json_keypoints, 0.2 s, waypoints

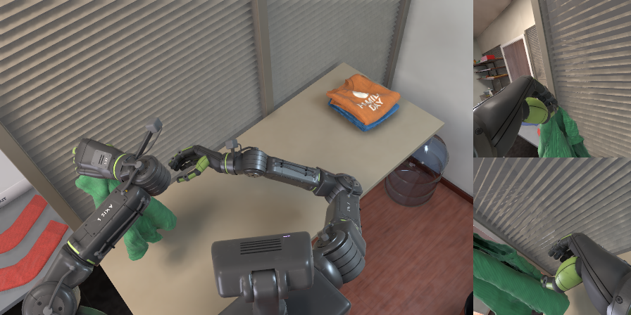R 526 -94 311, 23 95 -20, 97 -24 0, 42, tips 15 18 124, 21 75 125, 4 75 125, -13 76 122, -27 78 109. L 543 71 541, 74 -3 -67, -54 -62 -57, 0, tips 17 -47 122, 18 -59 126, 4 -52 124, -13 -50 122, -28 -52 109. Base. Camera -203 141 1290, 52 -31 -79, -63 -77 -12
{"right": {"points": [498.5, -208.0, 335.6, 496.0, -86.4, 311.3, 556.6, -101.2, 311.2], "thumb": [14.9, 17.8, 124.3], "index": [20.8, 74.9, 125.5], "middle": [4.0, 75.5, 125.1], "ring": [-12.9, 76.4, 122.0], "little": [-26.9, 78.0, 109.1]}, "left": {"points": [453.8, 74.0, 621.3, 537.4, 64.6, 535.2, 548.2, 77.0, 546.6], "thumb": [17.1, -47.2, 121.9], "index": [18.4, -59.4, 126.1], "middle": [3.6, -52.5, 124.2], "ring": [-12.7, -50.0, 122.0], "little": [-28.0, -52.2, 109.2]}, "base": [0.0, 0.0, 0.000]}

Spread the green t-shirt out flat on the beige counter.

{"right": {"points": [498.4, -207.2, 335.5, 495.9, -85.6, 311.1, 556.5, -100.5, 310.9], "thumb": [15.0, 18.0, 124.3], "index": [20.9, 75.8, 125.5], "middle": [4.0, 75.4, 125.2], "ring": [-12.9, 76.2, 121.9], "little": [-27.1, 78.6, 109.1]}, "left": {"points": [455.0, 74.6, 622.3, 538.5, 65.5, 536.0, 549.2, 78.0, 547.3], "thumb": [18.3, -67.9, 111.1], "index": [19.7, -40.8, 118.7], "middle": [4.5, -47.5, 121.7], "ring": [-12.7, -50.8, 122.0], "little": [-28.0, -52.2, 109.3]}}
